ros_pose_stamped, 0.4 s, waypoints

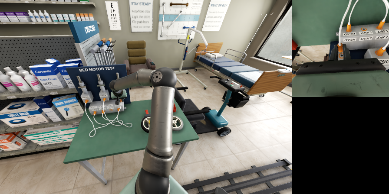R 590 -212 161, 33 -24 -91, 57 82 -1, 14. Base. Camera -7 89 705, 55 -55 -62, -71 -71 0
pose: {position: {x: 0.5901, y: -0.2124, z: 0.1613}, orientation: {x: 0.293, y: 0.933, z: -0.066, w: 0.198}}
gripper: {position: 0.0137}
base: {forward: 0.0000, left: 0.0000, turn_left: 0.000}

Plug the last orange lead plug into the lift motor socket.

pose: {position: {x: 0.5959, y: -0.2146, z: 0.1613}, orientation: {x: 0.296, y: 0.932, z: -0.064, w: 0.199}}
gripper: {position: 0.0003}
